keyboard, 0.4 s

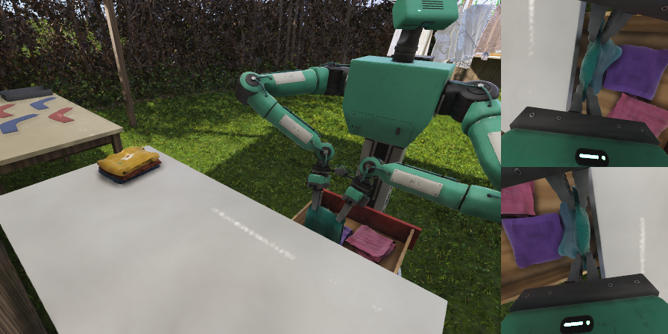R 263 610 784, -11 90 -42, -59 -40 -70, 9. L 338 607 715, -40 90 -19, 58 41 70, 8. Base. Camera 1461, 1 49 87, 100 -3 0

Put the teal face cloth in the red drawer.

R> a6 f20 s4 k2 j2 x3 L> a5 f20 s3 k1 j1 x2
